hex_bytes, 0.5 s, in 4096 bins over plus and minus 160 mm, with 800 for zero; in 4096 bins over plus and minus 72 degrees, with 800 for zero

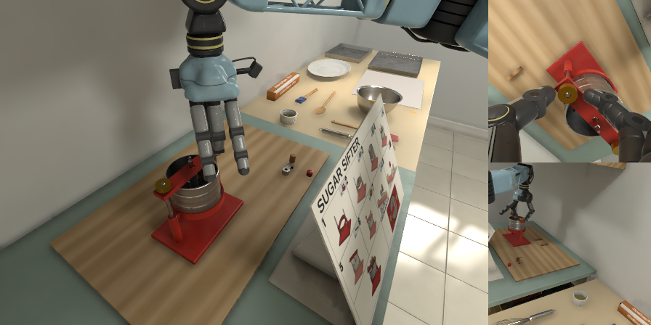R -62 299 435, 0 100 -1, 29 -1 -96, 37, tips 0 -31 176, 30 123 159, 0 29 178, -30 125 157. Camera 510, 1 64 77, 100 -1 0

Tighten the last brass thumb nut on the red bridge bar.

7F87FB8027FF800813D8580085580180080080080079F801800800800
